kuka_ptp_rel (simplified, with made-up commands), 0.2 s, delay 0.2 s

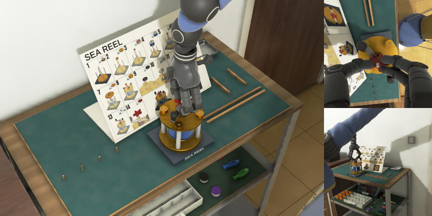R joints 124 24 -119 122 -62 19 26, 621 -47 170, 0 0 -100, -93 36 0, 18, tips 0 -23 158, 15 17 160, -15 18 160. Torso joints 673. Base. Camera 54 594 1039, 49 -49 -72, -70 -72 1

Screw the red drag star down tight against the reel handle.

GRIP(21.4)
SET_thumb({thumb_x 0.0, thumb_y -4.5, thumb_z 1.3})
SET_index({index_x 0.0, index_y 4.4, index_z 1.4})
SET_middle({middle_x 0.0, middle_y 4.4, middle_z 1.4})
